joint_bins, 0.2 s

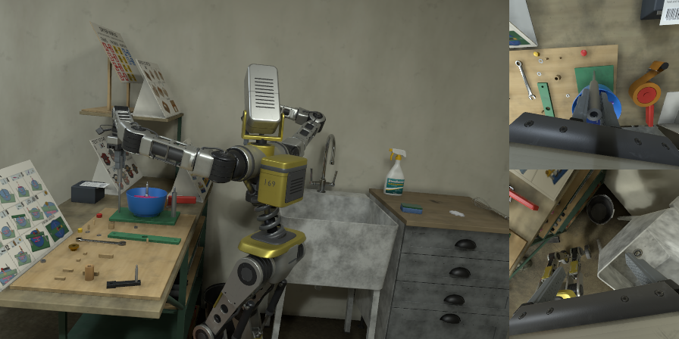R joints 3 115 22 116 -56 99 -147, 308 -349 298, 0 0 -100, 0 -100 0, 110. L joints 103 31 -89 62 -84 102 50, 560 230 227, 0 0 -100, 32 -95 0, 19. Torso joints 411. Base. Camera -757 1244 580, 54 -82 -20, -82 -56 9

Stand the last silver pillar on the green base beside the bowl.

128 128 128 128 128 128 128 255 127 128 128 130 128 127 129 1 128 128 128 128
